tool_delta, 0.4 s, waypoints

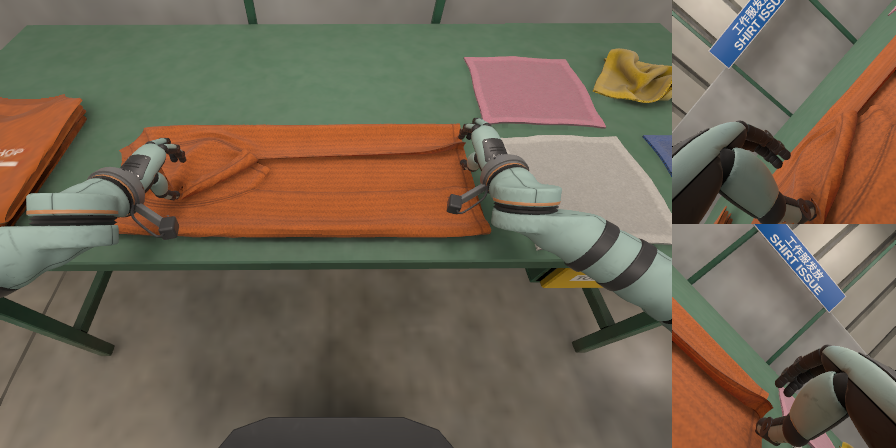R 238 424 447, -1 77 64, -1 -64 77, 35, tips 13 15 104, 18 63 106, 3 63 105. L -264 405 365, 1 89 46, -5 46 -89, 48, tips 13 -9 105, 18 -70 105, 3 -70 105. Base. Head 0 45. Camera 1292, 0 83 55, 100 0 0

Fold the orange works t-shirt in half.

R524496452534499500501t500500500i500501499m500500500 L486449512461512537501t500500500i500500500m500499500 B500500500 E500501
